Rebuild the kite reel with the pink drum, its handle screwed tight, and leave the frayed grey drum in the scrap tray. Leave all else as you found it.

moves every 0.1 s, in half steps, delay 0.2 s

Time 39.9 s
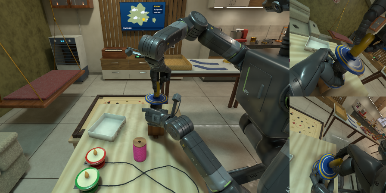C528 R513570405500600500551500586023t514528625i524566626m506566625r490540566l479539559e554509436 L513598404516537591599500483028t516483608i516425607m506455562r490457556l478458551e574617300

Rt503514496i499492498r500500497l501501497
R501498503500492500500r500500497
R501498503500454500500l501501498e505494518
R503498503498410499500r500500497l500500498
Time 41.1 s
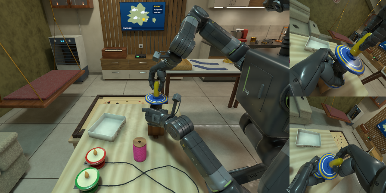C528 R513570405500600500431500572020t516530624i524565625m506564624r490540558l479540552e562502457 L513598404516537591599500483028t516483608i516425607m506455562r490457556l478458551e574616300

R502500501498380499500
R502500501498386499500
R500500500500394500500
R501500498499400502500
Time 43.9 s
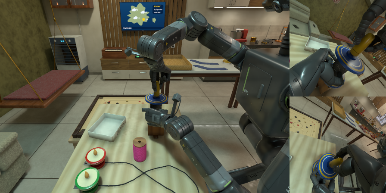C528 R513570405500600500529500596020t515530624i524566625m506565624r490540563l479539557e556505439 L513598403516537591599500483028t516482607i516424608m506455562r490457556l478458551e574617300

R501498503500376500500r500500497l500500498 Li502513495
R501498503500376500500
R502498501500378500500r500501497l500500498
R502500501500378500500
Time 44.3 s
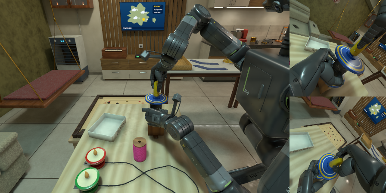C528 R513570405500600500458500591019t515530624i524565625m506564624r491540560l479540554e561501449 L513598403516537591599500483027t516482607i516424608m506455562r490457556l478458551e574617300

R502500501498380499500
R502500501498380499500r499501499l500501499
R502498501500384500500
R503500499499388502500e528554579
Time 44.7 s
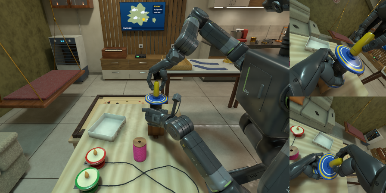C528 R513569406501600500402500520019t515530624i524565625m506564624r491541558l479540552e568506475 L513598403516537591599500483027t516482607i516424608m506455562r490457556l478458551e574617300

R503500499499398502500r500501499l500501499
R503498499498402499500
R501498498500428500500t501506498i499497499m500498499
R501498498500462500500t501500500i500501500m501500500r500499501l500499501
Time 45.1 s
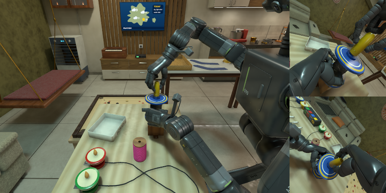C528 R513569406500600500414500449019t515530624i524565625m506564624r490542557l478541551e572517488 L513598403516537591599500483027t516482607i516424608m506455562r490457556l478458551e574617300

R503498497500510500500t500499500m500501500
R503498497500556500500t500499500i500502500m500502500
R504498500500586500500t500499500i500502500m500502500
R502498501502600501500t500497500i500504500m500503500e492432446
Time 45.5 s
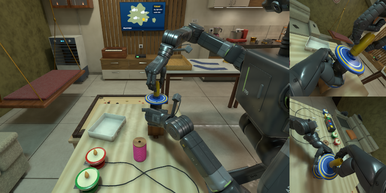C528 R513569406500600500423500436023t515528624i524566625m506566625r490541557l478540552e572518488 L513598403516537591599500483027t516482607i516424608m506455562r490457556l478458551e574617300

R500498500502604501500t500503500i500497500r500499509l501499508
R501496498502608501500t500504500m500501500
R502496501501598503500i500493500m500501501
R501496503501562503500t500499500i500498500
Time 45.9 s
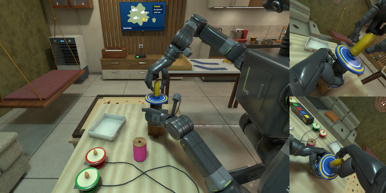C528 R513570405501600500400501497025t515528624i524567625m506569625r490540562l479539556e569506476 L513598404516537591599500483027t516482607i516424608m506455562r490457556l478458551e574616300

Rt501504499m500499500l500500499
Rt501511497i499497498m500495498r500500497l500500497
Rt502516496i498494498m500493498
R502498501t501510498i499496499m500497499r500500497l501500497
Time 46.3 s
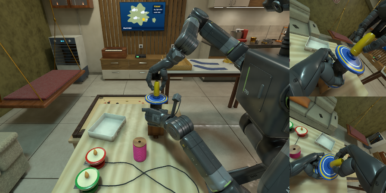C528 R513569405500600500406500533023t515528624i524565625m506569625r490540566l479539560e567503469 L513598404516537591598500483027t516482607i516424608m506455562r490457556l478458551e574617301

R500498500500470500500i499495499m500497499r500500497
R500496500500430500500r500500497l501501498e521526560
R503496503500402500500t501510497m500496499r500500497l500501498
R503496503500394500500t500512496i499494498r500500497l500500498
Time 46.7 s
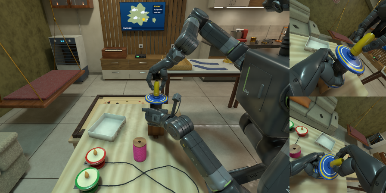C528 R513569405500600500402500522020t516531624i524565625m506567624r490540562l479539556e568505474 L513598403516537591599500483027t516482607i516424608m506455562r490457556l478458551e574617300

R501494503500396500500t500514495i499493498m500495498l500500498
R500494500498398499500t500513496r500501497l500501498
R500494500497416501500m500494498l500501498
R500496500497450501500
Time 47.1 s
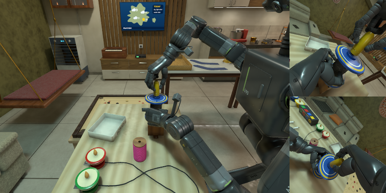C528 R513569406501600501411501454019t515532624i524564625m506568625r490540559l479540553e572516487 L513598404516537591599500483027t516482607i516424608m506455562r490457556l478458551e574617300

hold
Rt500508498i499495499m500496499r499501499l500501499
R503498499499500502500i499496499 Lt501489498i502513495
Rr500502499
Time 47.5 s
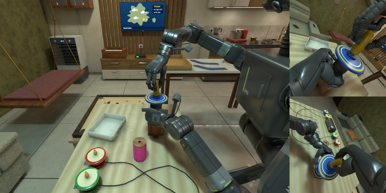C528 R513569406500600500429500429019t515532624i524564625m506568625r490541557l479541552e571520489 L513598403516537591599500483027t516482607i516424608m506455562r490457556l478458551e574617300

hold
R502496501 Lt501490498i502511496
R502482501 Lt500495499i500505498
R502462501 Lt499500500i500499500
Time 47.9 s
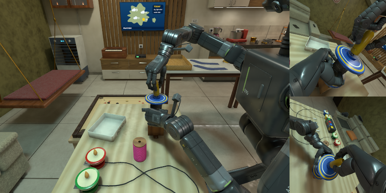C528 R513569405500600500429500429020t515531624i524564625m506568625r490543556l478542551e572520489 L513598403516537591599500483028t516483608i516425608m506455562r490457556l478458551e574617300

R503456512500506500500 Lt500501500i500498500
R504464526500514500500 L503496499t500502500i500498500
R505480548499524502500 L499494478t500503502i500497501
R505492568498532504500 L493492448t499505505i499495505m500500501
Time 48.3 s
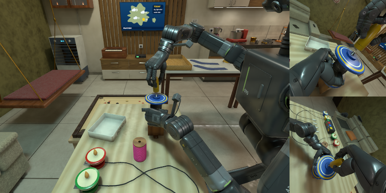C528 R513563406500600500428500430020t515531624i524564625m506568625r490543556l478542551e573519489 L513598404516537591599500483029t516483608i516424608m506455562r490457556l478458551e574617300

R505502577500538504500 L487486417t499509511i499490513m500501505r500500503l500500503
R504504579500540504500 L484478399t500507511i499494513m500502512r500503510l501503509
R505504577501540503500 L487466413491504505500t501498500i501505494
R505506577499540502500e546502529 L491456443482510510500t500493490i500505492
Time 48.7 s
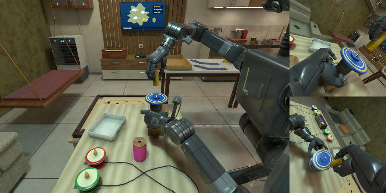C528 R513562420497600500414498449020t515531624i524564625m506568625r490543556l478542551e582519498 L511597393516538591599500483041t515491616i515415618m506456566r490457558l478458553e575612288

R502510573500540504500 L495448478474516514500t499495490i500502492
R502518569500540504500 L497448497468518516500t499497492i500501495
R503528561501538503500 L501446507468518518500t499499501i500503498
R503538552499534502500 L501444512468518518500t500499499i500501499
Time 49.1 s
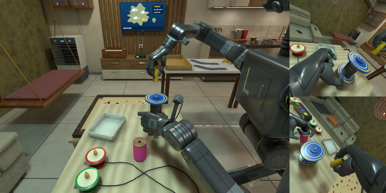C528 R514563433495600500404495471020t515531624i524564625m506568625r490543556l478542551e589519502 L509590382518547586597503477033t516486610i515419612m506457574r490460566l479461560e570604281

R503564543499522502500 L502442514468518518500t500497499i500502500
R503588537 L502440514468518518500t501492497i501506498m500500497r500500498l500500498
R503606523e506542516 L502444516468518518500t501489497i501511497r500500497l500500497
R502612510 L503448519468518518500t501502500i500498499m500500501r500500501l500500501
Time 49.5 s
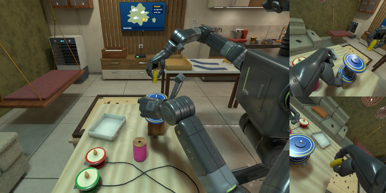C528 R514574445494600500400494494020t515531624i524564625m506568625r490543556l478542551e594526507 L509579384521570568592509462029t515483608i516423609m506457574r490460566l479461560e553590285

R502614501 L505456522466518517500r500500502l500500502
R503614499t501508498 L507466527466518517500
R503612499t501509498m500495498 L509476535468518518500
R503608499e478544495 L509486539468518518500
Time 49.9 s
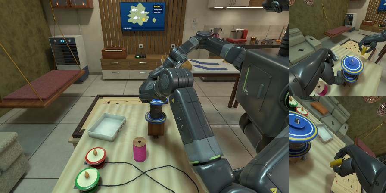C528 R514596448494600501400494494020t515531624i524564625m506568625r490543556l478542551e592535508 L509571387519586548586510449027t516482607i516423607m506457574r490460566l479461560e541578293

R503590499t501510497i499495499 L512498542468518518500
R502566496t501512496i499494498m500494498 L512504547468518518500
R501546498r499501500 L513512550468518518500
R501530498t501508498i500496499m500496499 L512514551469518519500
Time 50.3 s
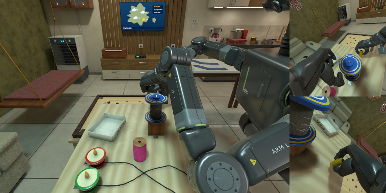C528 R514615448494600501400494494020t515531624i524564625m506568625r490543556l478542551e589541507 L510569394513595528578507438029t516484607i516422607m506457575r490460566l479461560e535570301

R503516499 L513522545473516516500
L510526535478512514500
Ri499496499 L507534519487508509500
L505540509494504504500
